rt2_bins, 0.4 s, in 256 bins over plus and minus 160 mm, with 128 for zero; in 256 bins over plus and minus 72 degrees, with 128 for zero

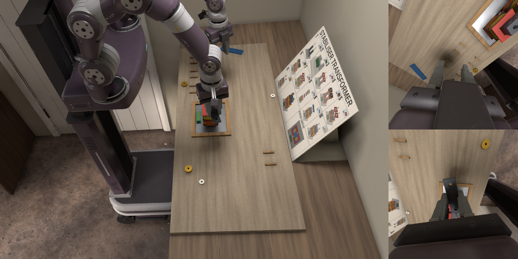R 400 -224 176, 0 -1 -100, -97 -26 0, 25. L 436 69 186, 2 -2 -100, -86 -51 -1, 42. Base. Camera 411 -958 1007, -7 62 -78, 100 1 -9

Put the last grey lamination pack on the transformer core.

0 121 189 146 128 128 108 254 146 196 105 128 130 155 140 128 128 128
